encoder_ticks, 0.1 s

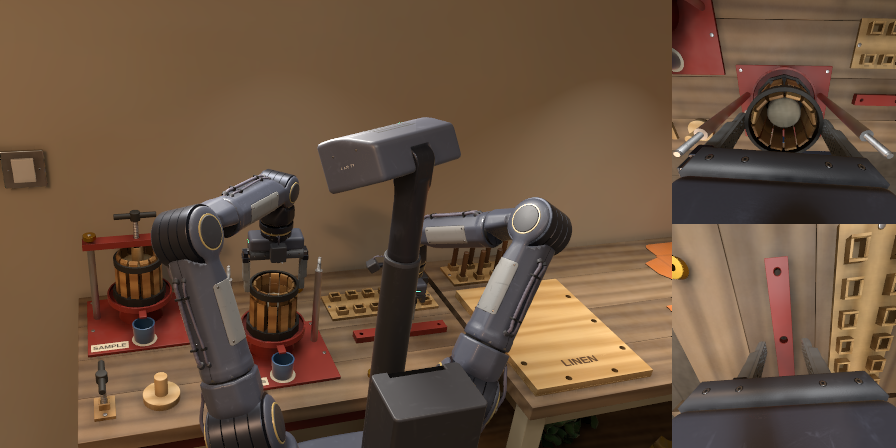R joints 31 21 40 107 -37 65 -63, 419 -241 50, 0 0 -100, 100 -1 0, 50. L joints -16 25 21 87 -25 83 37, 430 65 173, 0 0 -100, -8 -100 0, 105. Torso joints 430. Base. Camera -809 387 988, 83 -30 -46, -31 -95 7
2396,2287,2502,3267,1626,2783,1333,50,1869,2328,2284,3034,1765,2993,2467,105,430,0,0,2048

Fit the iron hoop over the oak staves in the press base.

2396,2287,2502,3268,1626,2782,1333,50,1873,2331,2280,3053,1763,2971,2470,90,430,0,0,2048
